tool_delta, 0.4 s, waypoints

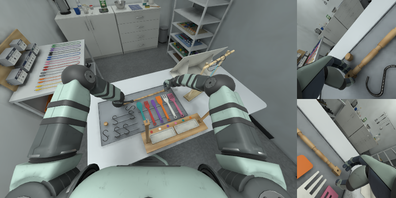R 151 633 548, 0 100 1, -32 -1 95, 34, tips 13 16 105, 20 63 105, 6 63 105, -8 34 56. L -216 673 417, -1 100 0, 45 0 -89, 15, tips 12 -25 104, 20 -52 105, 5 -53 105, -8 -36 47. Base. Head 0 55. Camera 696, 0 82 57, 100 0 0

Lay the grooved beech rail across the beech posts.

R500506510501500498497t500502499i500500500m500500500r500500500 L500500500500500500485t504480493i499509497m500511495r500500500 B500500500
